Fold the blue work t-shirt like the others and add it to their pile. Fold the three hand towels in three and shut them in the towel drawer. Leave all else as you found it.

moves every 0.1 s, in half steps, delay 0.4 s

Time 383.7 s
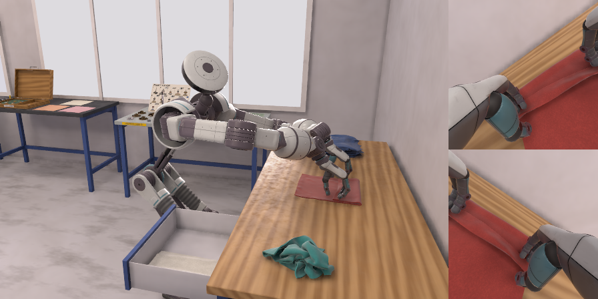C519 R632692657497600501595503468034t521531653i530585655m506585654e517604601 L652692713497600501405497532035t522470653i529415655m506415655e586659828

R484502506 L484502506500500504500
R486500507501500503500 L486502507
R487500505501500503500 L485500504503500504500
R485500504500500504500 L485500504
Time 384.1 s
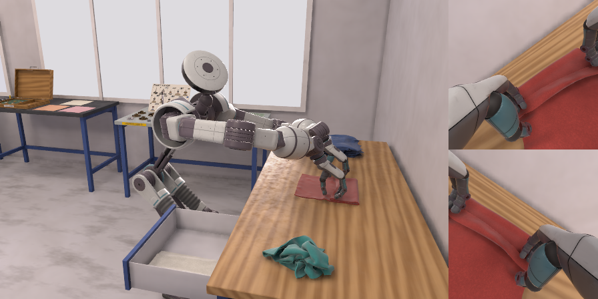C519 R628692658494600502595506468034t521531653i530585655m506585654e516605600 L649692714494600502405494532035t522470653i529415655m506415655e586660828

R484502506 L485500504501500503500
R484502506e494494495 L484502506i501500500
R485500504e494492495 L484500506e501498512
R483500503e492496494 L484500506
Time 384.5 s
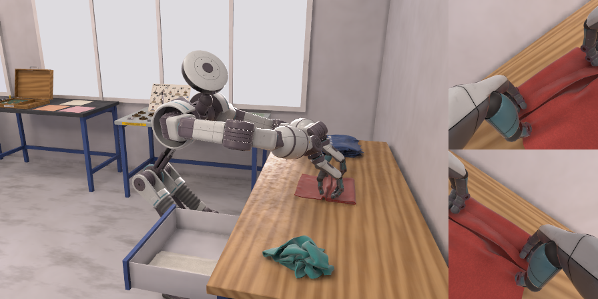C519 R625692660491600503594509468034t521531653i530585655m506585654e515604599 L645692716491600503406491532035t522470653i529415655m506415655e586660830

R485496504502500501500e492496494 L485496504
R482504505e494500495 L482504505
R484500506 L484500506i499500500
R484500506 L484500506
